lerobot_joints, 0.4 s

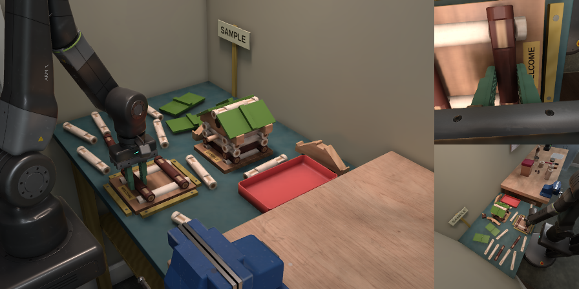R joints -15 26 126 0 28 109, 334 7 34, 0 0 -100, -100 6 0, 25. Torso joints 447. Base. Camera -93 -884 743, 52 67 -52, 79 -62 -1
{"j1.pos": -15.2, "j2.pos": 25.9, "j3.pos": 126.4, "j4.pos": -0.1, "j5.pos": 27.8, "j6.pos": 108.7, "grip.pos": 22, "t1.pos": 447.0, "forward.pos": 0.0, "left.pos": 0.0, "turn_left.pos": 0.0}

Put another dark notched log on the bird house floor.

{"j1.pos": -15.0, "j2.pos": 26.7, "j3.pos": 126.5, "j4.pos": -0.1, "j5.pos": 26.9, "j6.pos": 108.5, "grip.pos": 40, "t1.pos": 447.0, "forward.pos": 0.0, "left.pos": 0.1, "turn_left.pos": 0.0}
